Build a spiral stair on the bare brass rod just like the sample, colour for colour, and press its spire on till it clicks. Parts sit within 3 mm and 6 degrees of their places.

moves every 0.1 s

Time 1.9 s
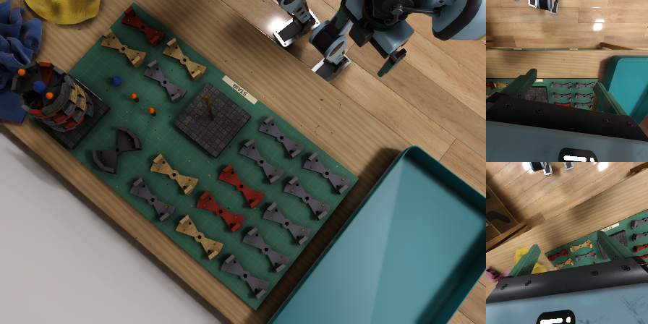C580 R489712392501600501560500420110e456670460 L553706341499600500560501420110e629664336

hold
B504502504
B514508513
B527517526
B538524537
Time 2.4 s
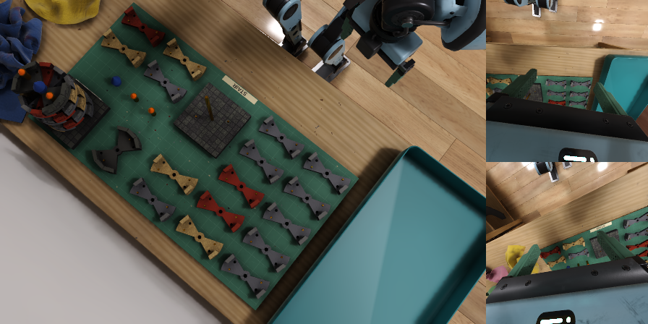C580 R490712380500600500565500424110e453670450 L556706333499600500565500424110e632664333

B546529544
B549530546
B546529544
B539525539
B529519530
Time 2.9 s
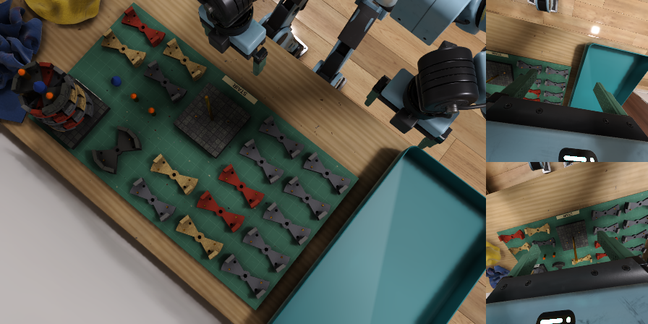C580 R494712343500600501575500434110e448670403 L567706306499600500575501434110e643664317

B516510516
hold
hold
hold
hold
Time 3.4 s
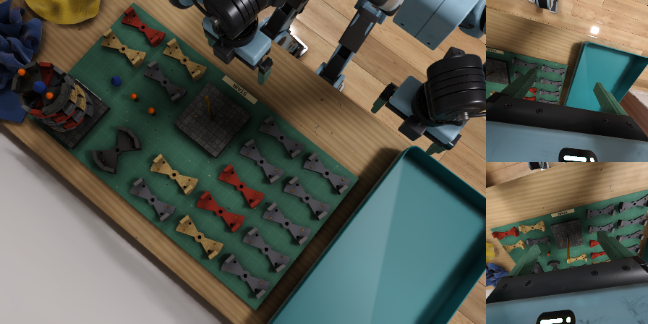C580 R496712337500600500577500436110e448670395 L569706302499600500577500436110e645664314

hold
hold
hold
hold
L500500499
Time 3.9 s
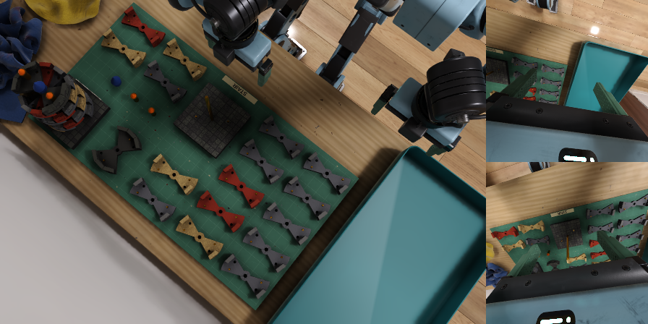C580 R496712337500600501577500436110e448670395 L569706302499600500577501436110e645664314

L499501498499501501500
L497501496497501503500
L496501493496502504500
L495501491495502505500e504502502
L493502488493503506500e506502503
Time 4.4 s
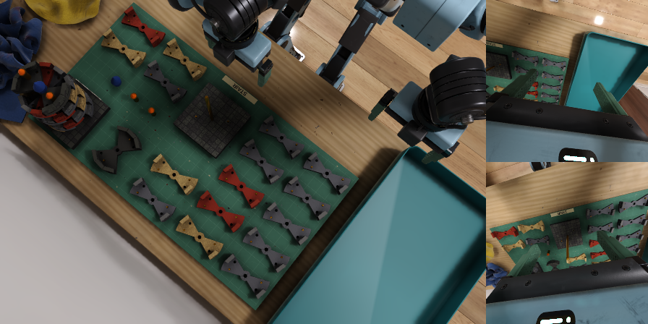C580 R496712336500600501577500436110e448670395 L567707298492599493575501434110e646665314

L492501486492504508500e507505503
L490500484491505509500e508507502
L489498482489507510500e508508502
L487496480486508511500e509510502
L486494479484508512500e510511503
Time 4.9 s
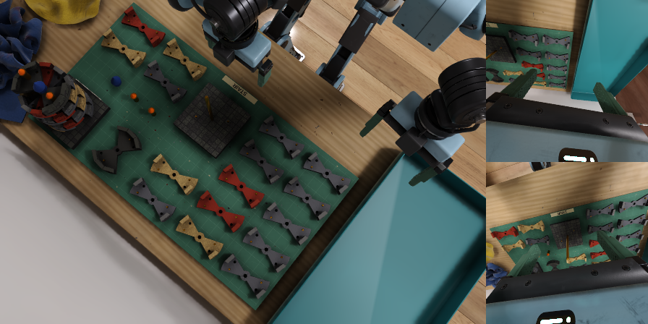C580 R496712337500600501577500436110e448670395 L561706289473593475566499425110e650669316

L485492478483509512500e510512502
L484488477482510513500e510513502
L484484477480509513500e510514502
L485480477479508513500e510515502
L486477478479508513500e509516501
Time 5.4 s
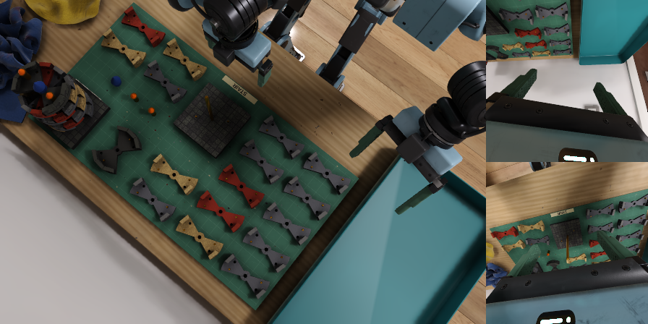C580 R496712337500600501577500436110e448670395 L553697276447570452554485417110e656676317

L487473478478507514500e509516501
L489471478478505514500e508515501
L492469480479504514500e507517500
L494468483479505514500e507518500
L494467486479505514500e506518499
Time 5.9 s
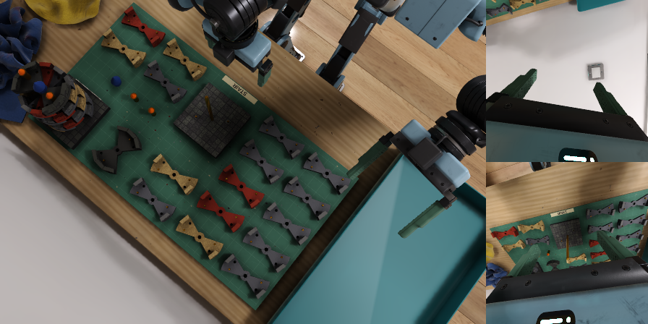C580 R496712337500600500577500436110e448670395 L548680266427530438552466422110e660684317

L494467490479506513500e505518498
L494468496478507512500e503519497
L493469502477508511500e502519496
L491472508477510510500e500517495
L490475514477512508500
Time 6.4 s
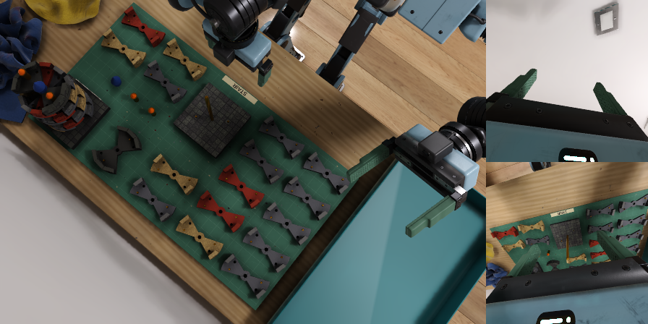C580 R496712337500600500577500436110e448670395 L544664267416489447549446432110e661693316

L489480521476513506500
L487486526476513504500
L485491531476514502500
L484497534476515500500
L484504537475516497500
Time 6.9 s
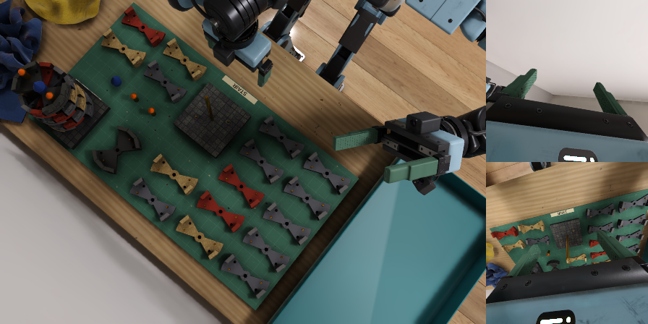C580 R496712337500600501577500436110e448670395 L537659283407469482536421451110e659702312

L484512538476516495500
L483519539476516494500
L483525538476516491500
Re500501500 L485531536476515489500e489505489
L487537533477514488500e490502490
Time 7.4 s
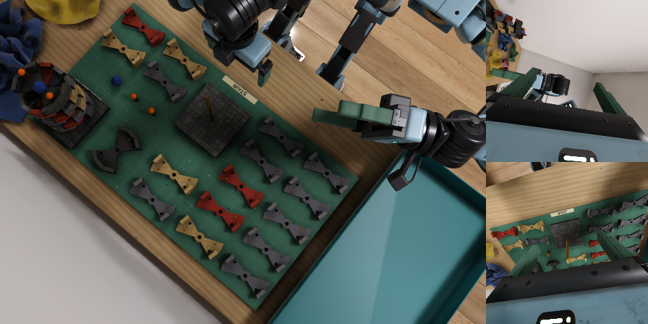C580 R496712336500600501577500436110e448670395 L529672303403484520512402484110e654706306

L489542531476514486500e488501489
L490547525476513484500e488502489
L493547518477511484500e486500489
L496548513478510483500e488498490
L499548507478508482500e488496491
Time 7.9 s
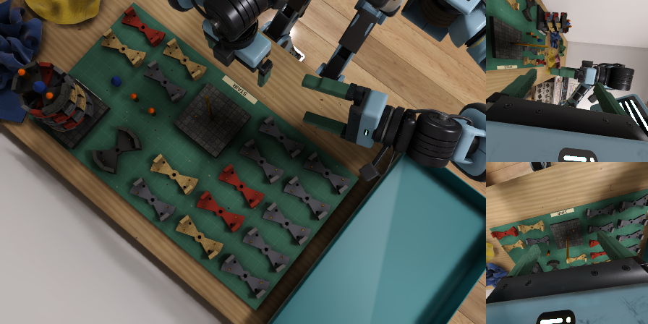C580 R496712337500600501577500436110e448670395 L525698314412526539484405527110e647707301

L501547501478506482500e487494491
L503544496479505482500e488494492
L505540491479504482500e489495492
L506537486480502483500e489492492
L507533482481501484500e490493494
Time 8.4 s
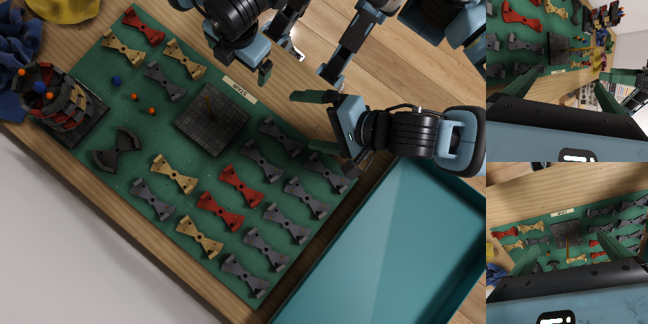C580 R496712337500600501577500436110e448670395 L527721309430566527460432562110e641704297

L509529479481500484500e490494494
Re500500500 L510524478482499485500e491492495
L511520478483499486500e491492496
L511515477484498488500e493491498
L510511477485497489500e494493497
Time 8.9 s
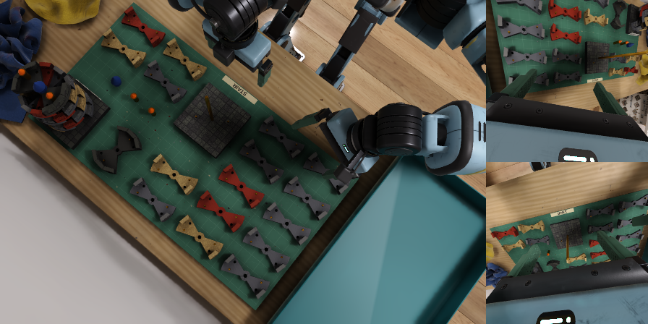C580 R496712337500600501577500436110e448670395 L533732297449586500446467577110e637700295

L510508479486497490500e494492498
L509506480488497491500e494493498
L509504482489497492500e494495498
L507502485491498493500e496496498
L506501487492498495500e497493500
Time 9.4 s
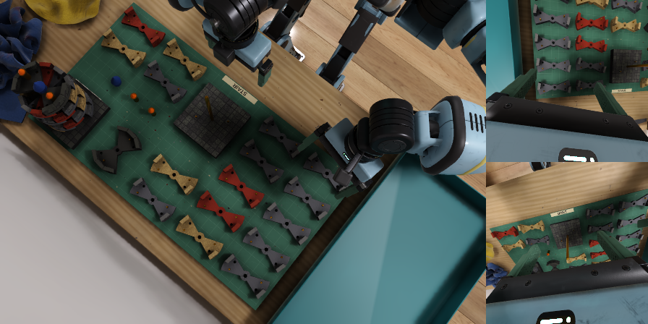C580 R496712337500600501577500436110e448670395 L537734287463591480439492579110e634697293

L505501489494498496500e499495500
L504499492495498497500
L503499495497499498500
hold
L500500499
hold
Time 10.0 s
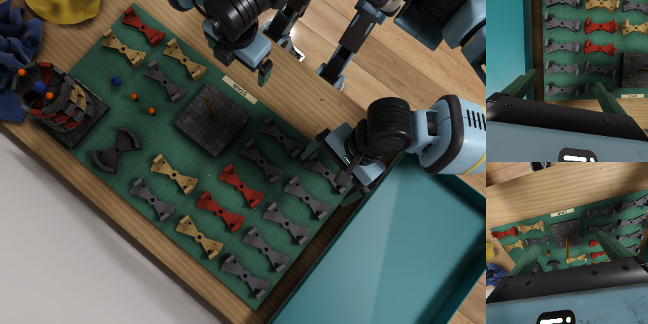C580 R496712337500600501577500436110e448670395 L539734284467591474437500578110e633695293

hold
R496501503501494500460 L506506500500499500460
R491503506501487499460 L512514501500499500460
R485505510502479498460 L520524501500499500460
R481507513504472499460 L527532501500499500500
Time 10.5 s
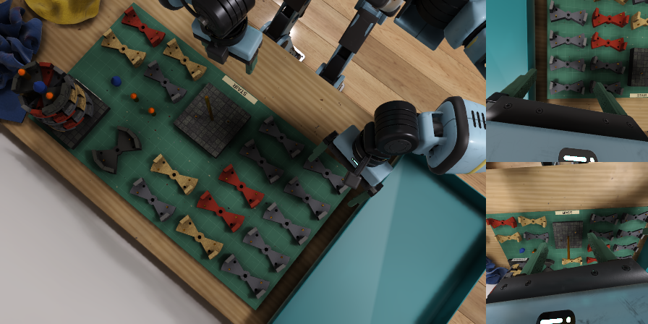C580 R491714340502600503590500456070e444673397 L545741284467591473436500577110e638698296

R479508514504469499460e485512509 L530535501500498500500
R478507515504468499460e487504513 L529533501500498500460
R477507515504468500470e489500514 L523526501500499500460
R478507515505468501500e492497513 L515518501500499499460
R477507515505468501500e492496514 L508510501500499499460
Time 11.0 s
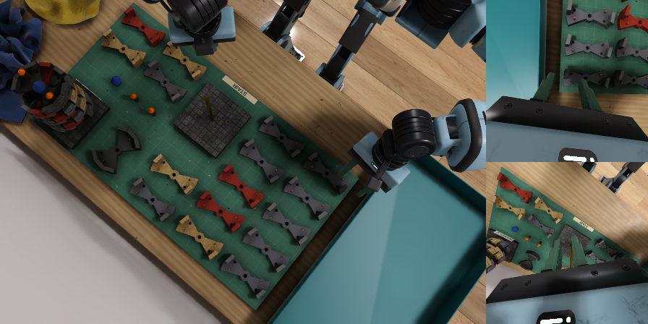C580 R479718348498599511599500515018e437676403 L558756284469591472434500575040e651705304

R476507514504468501500e491499514 L502503501500500500471
R476508514504468502500e493496514 L500500500
R476508514504468502500e492498515
R477507513504468503500e491501515
R476507513503468503500e493497516
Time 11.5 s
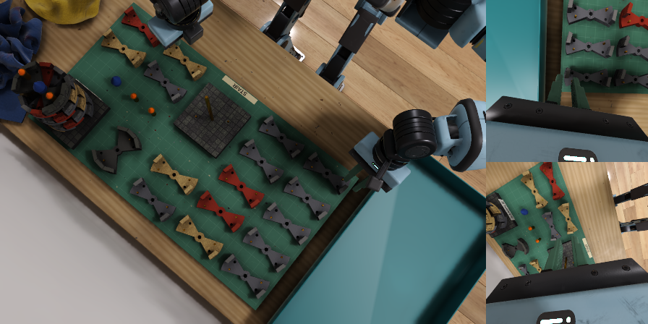C580 R466722355487598514573500569018e433675412 L558756285468591472434500575018e652706305

R476507513503468503500e492497519
R476507513503468504500e490502519
R476507513502468504500
R476507512502468504500
R477507512501468504500
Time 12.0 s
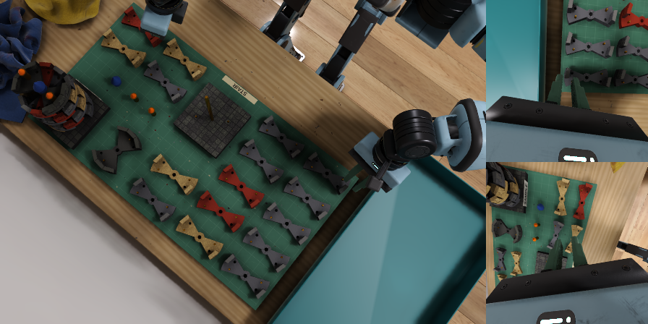C580 R453726362474596506521500598018e427677423 L558756284468591472434500575018e652706305

R477507511501468505500
R477507511500468505500e489509531
R477507511500468504500
R478507511499468504500
R478507511499468504500
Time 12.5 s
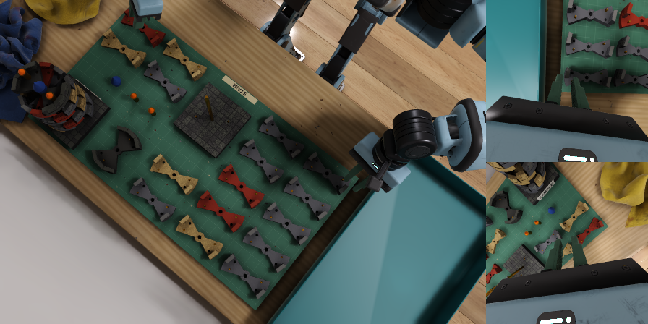C580 R441730368469594487462500592018e421684440 L558756285468591472434500575018e652705305

R478507511498469504500
R479507511498468504500
R479507511498468504500
R481506510497470503500
R485505508497476502500
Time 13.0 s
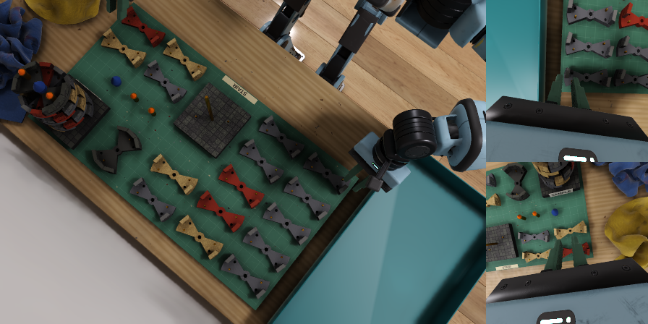C580 R430733374477591466418500557018e419694463 L558756285468591472434500575018e652705305

R490504506498483501500
R495502503499491501500
hold
hold
L498505498
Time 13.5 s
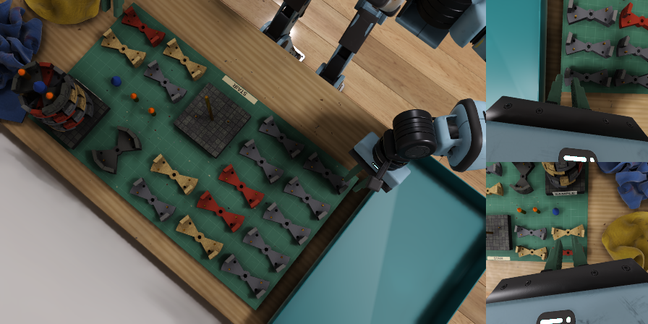C580 R428734375480590462412500547018e420697470 L558756284468591472434500575018e652705305

L496511497
L494516496
L494518496
L495516496
L496512497
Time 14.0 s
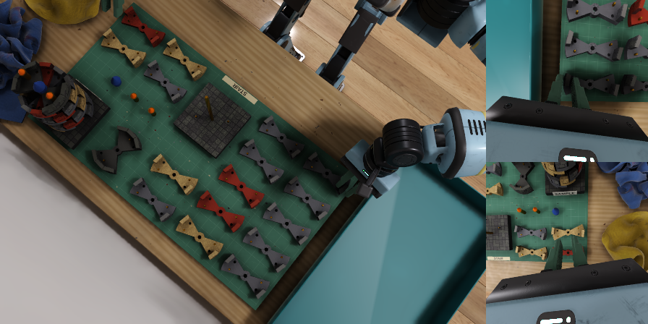C580 R428734375480590462412500547018e420697470 L555764282468591472434500575018e649706302

hold
L500502500
hold
L500500500500500500482
hold
hold
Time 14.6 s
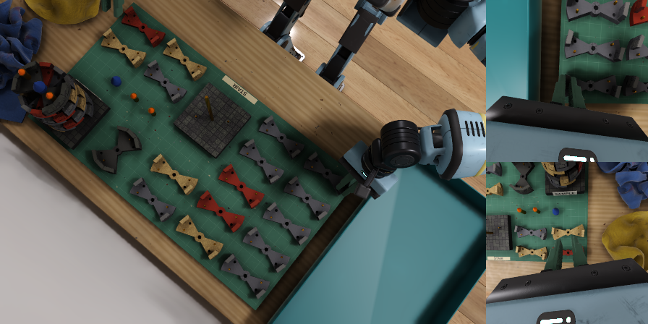C580 R428734375480590462412500547018e420697470 L554765282468591472434500575008e648707302

hold
hold
hold
L499490501
L497480502500499500500
L489470508500496500500
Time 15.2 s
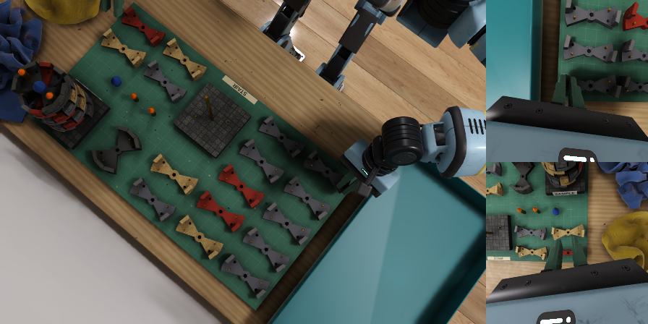C580 R428734375480590462412500547018e420697470 L553759283469591472433500574007e648706301

L479464515500492500500
Re500501500 L472464520500490500500e463480478
L469466522500489500500e455475478
L468467523500489500500
L468468524501488500500
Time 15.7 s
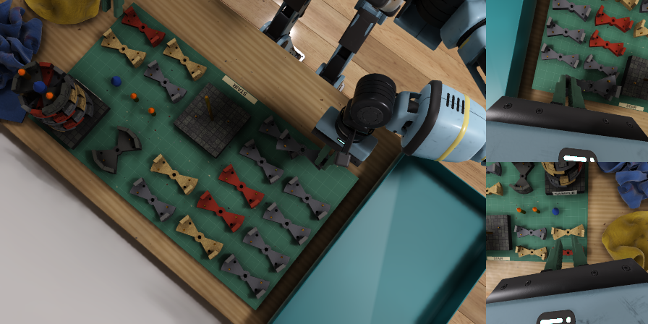C580 R428734375480590462412500547018e420698469 L538740294475590466420500560007e628696291

L468467523501488500500
L468467523500488500500e446470494
L468467523500489500500e447469500
L468467524500489500500e448469505
L468469525501488500500e448470510
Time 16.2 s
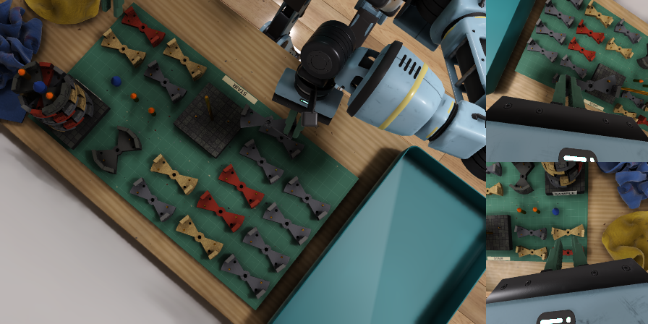C580 R428734375480590462412500547018e420698469 L521722307483590461409500541007e599680289

L466472525500488500500e448472514
L464479526500488500500e447477518
Re500497500 L461487529500487500500e446481521
L461496529500487501500
L462503528500488501500
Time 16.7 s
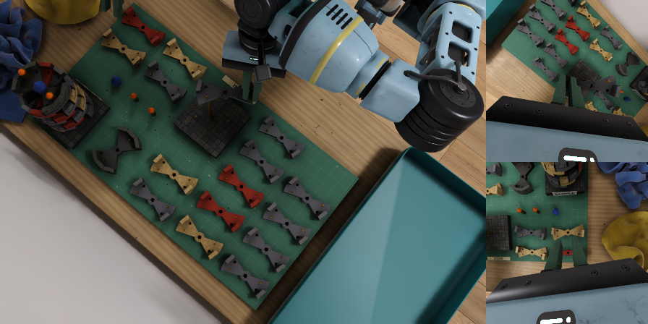C580 R428734375480590462412500547018e420697470 L501715322493590458402500517007e570668299

L470507522500491500500
L480507515500494500500
L490505507500497501500
hold
hold
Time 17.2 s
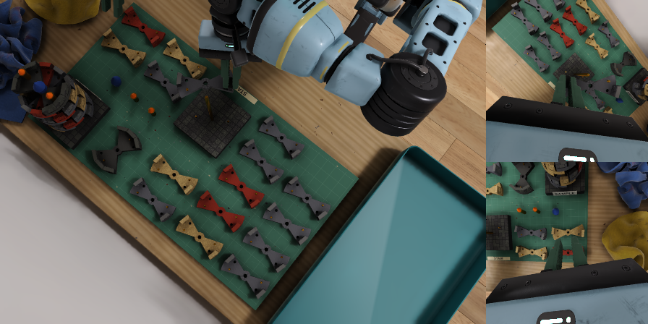C580 R428734375480590462412500547018e420697470 L493717327496590457400500509007e558668306

hold
hold
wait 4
L500500491
L500501483500500501500
L500504485
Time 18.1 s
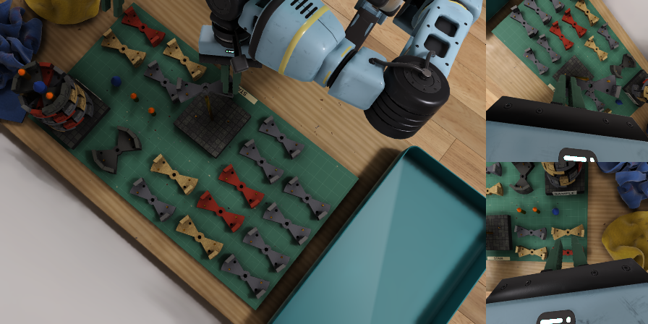C580 R428734375480590462412500547018e420697470 L493717324496590458400500510007e559669304

L500506493
L500509498499500500500
L500510500
L500507500
hold
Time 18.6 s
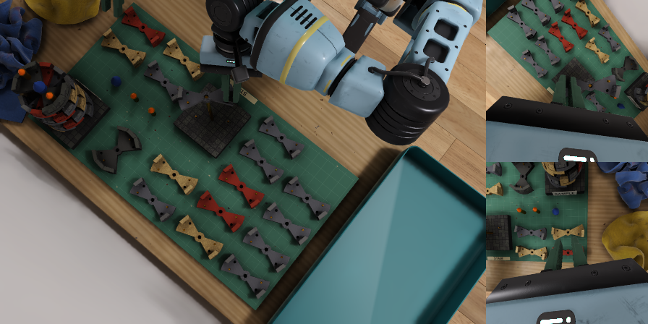C580 R428734375480590462412500547018e420697470 L493722322495590457400499510007e560671303

hold
hold
L500516500
L500533500
L500541500e495516495
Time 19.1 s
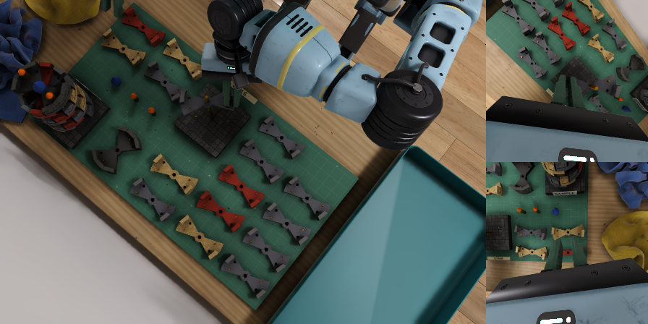C580 R428734375480590462412500547018e420697470 L493731322495590457400499509007e559674301

L500539500
L500539500
L500539500
L500539500
L500537500
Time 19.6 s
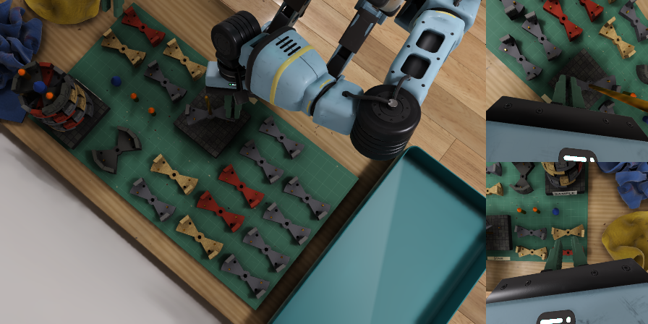C580 R428734375480590462412500547018e420697470 L493752322495590457400499510007e555685299

L500529500
L500519500
L500513500
L500510500
L501506500
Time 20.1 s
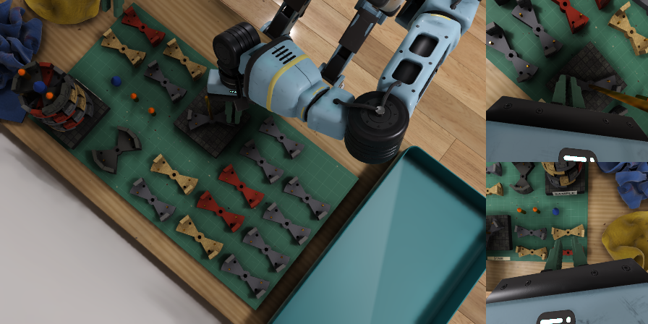C580 R428734375480590462412500547018e420697470 L493761322495590457400499510007e553691299

hold
hold
L500500500500500500500
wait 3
L500500500500500500511
hold
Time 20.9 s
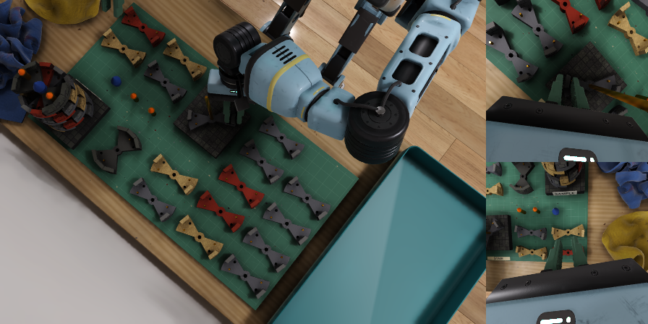C580 R428734375480590462412500547018e420697470 L493761322495590457400499509018e554691299

hold
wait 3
L500492502
L503484502500501499500
L516485492500507499500
L530491479500514500500
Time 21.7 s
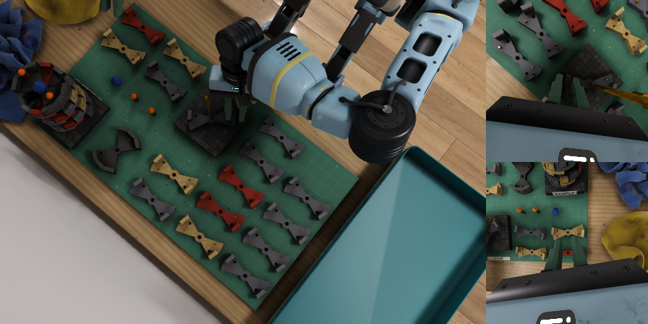C580 R428734376480590462412500547018e420697470 L496756321494590457401500514018e557688297

L537497470501517500500
L538500466501518500500e563499479
L532501464500518499500e562501484
L526500462499518499500e560504489
L519500457500518500500e556507494
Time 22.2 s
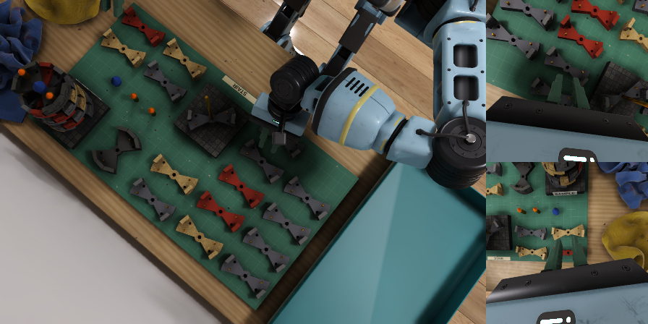C580 R428734375480590462412500547018e420697470 L513755303481590462411500546018e590689287

L512500453500519500500e549507498
L507500451499518500500
L504500452499517500500
L502500461500514500500
L501500472500510500500
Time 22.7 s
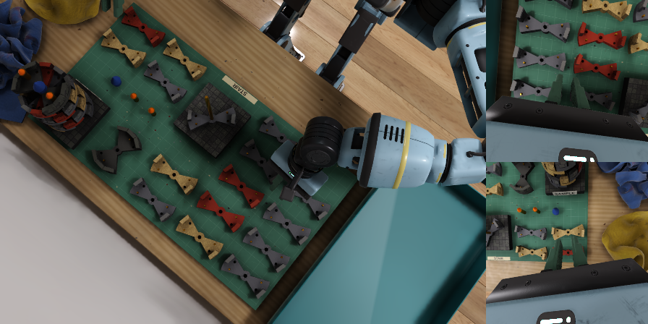C580 R428734375480590462412500547018e420697470 L517756278470591471430500571018e610693286

L500500486499505500500
L500500496
hold
hold
hold
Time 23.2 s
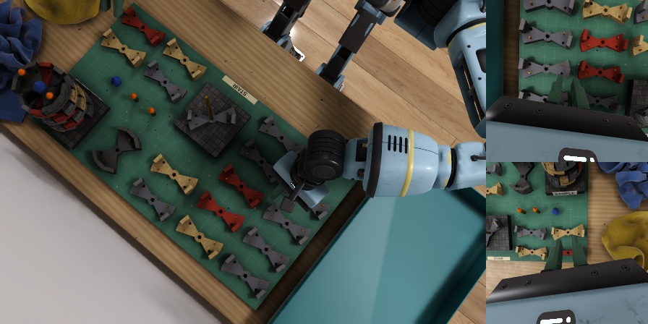C580 R428734375480590462412500547018e420697470 L518756275468590471433500574018e611694287

L498505499
L495511498
L494516496
L494518495e492505498
L495516496500501500500e491502499
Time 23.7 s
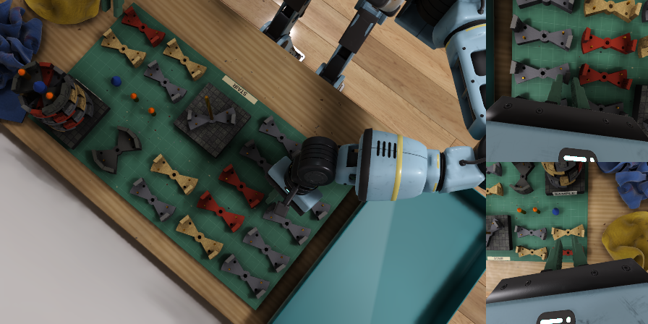C580 R428734375480590462412500547018e420697470 L515763273469591471433500574018e608696286

L496512497e493502499
R500500500 Le498504499
L499501500500500500500
hold
hold
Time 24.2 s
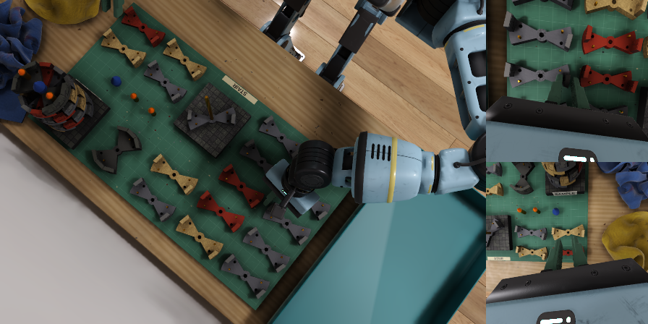C580 R428734375480590462412500547018e420696470 L514765273469591472433500575018e606697285

L500499500500500500482
hold
hold
hold
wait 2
L500490500
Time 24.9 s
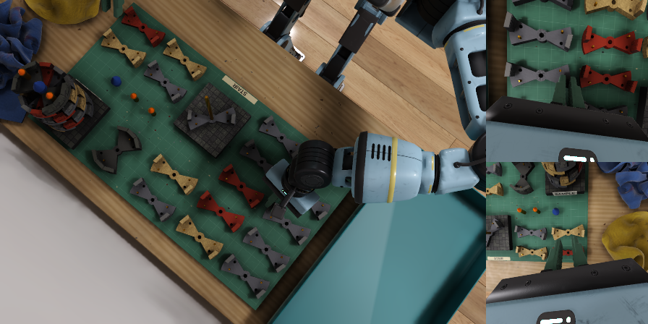C580 R428734375480590462412500547018e420696470 L514765273469591472433500575007e606697285

L499480502500502500500
L496475508500508500500
L493475514500514500500
L492479517500518500500
L491483517500519500500e501493501
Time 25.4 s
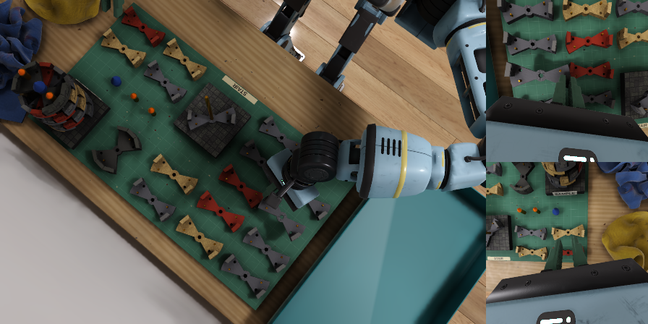C580 R428734375480590462412500547018e420696470 L512753278464591478448500586007e608693286

L492486517500518500500e500493501
L492486518500518500500e499494501
L492487518500518500500e496495501
L492485518500519500500
L492486518500519500500
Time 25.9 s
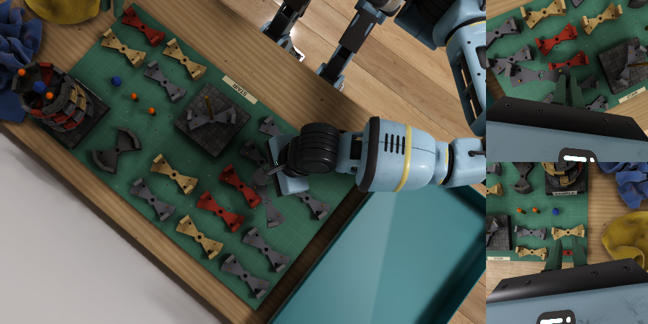C580 R428734375480590462412500547018e420697470 L507746287459591492481500598007e607690287

L492486517500518500500
L493486517500518500500
L493486518500518500500
L493487518500518500500
L493487518500518500500
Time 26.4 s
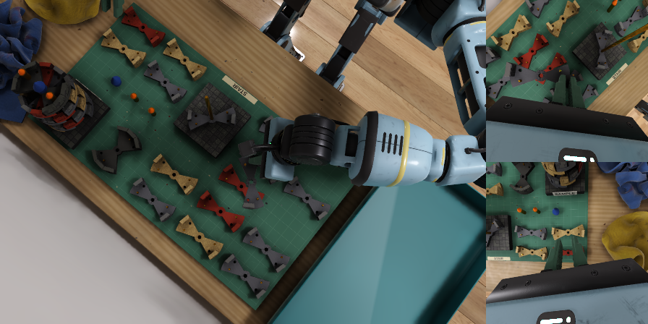C580 R428734375480590462412500547018e420697470 L504738297459591506515500599007e603689287

L493486518500518500500
L493486518500518500500
L493486517500518500500e488494501
L494486517500519500500
L494486518499519500500
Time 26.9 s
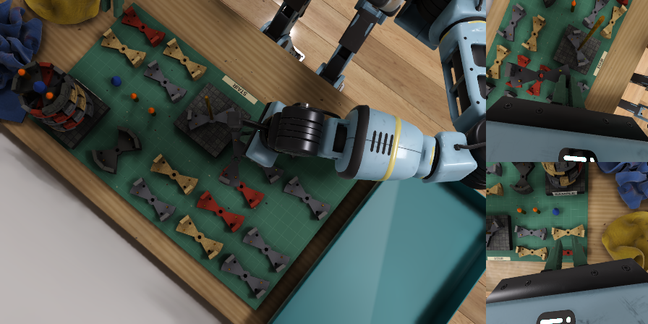C580 R428734375480590462412500547018e420697470 L500730307463591520548500587007e597687287

L494487518500518500500
L494486517500518500500
L494486517500518500500
L494486518500518500500
L494487518500518500500
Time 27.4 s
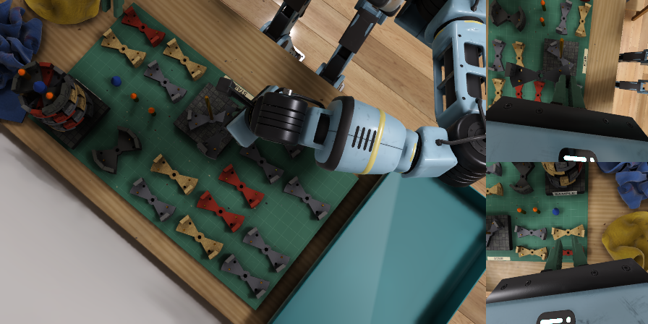C580 R428734375480590462412500547018e420697470 L497723316472591532575500566007e587685288

L494487517500518500500
L495487516500517500500e482494505
L496489512500514500500e485493505
L497492509500509500500
L499496505500505500500
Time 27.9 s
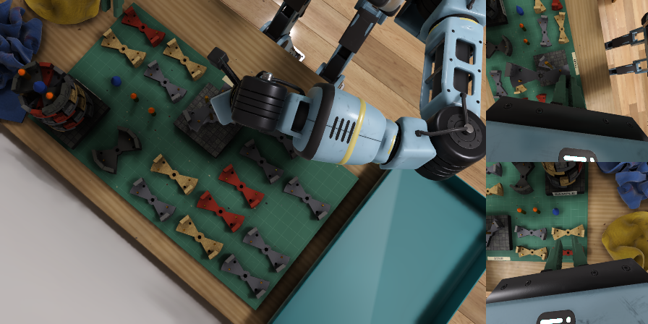C580 R428734375480590462412500547018e420696470 L494717324482591538591500542007e578683290

hold
hold
hold
hold
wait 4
L496502509
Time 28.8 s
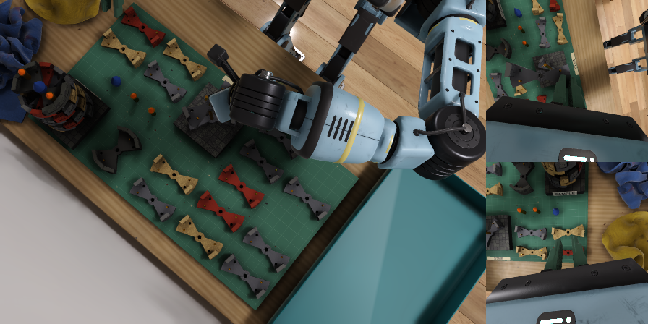C580 R428734375480590462412500547018e420696470 L494717324483591538591500541007e578683290

L492504517499501500500
L493505514
L497506507
L500509502
L500511500
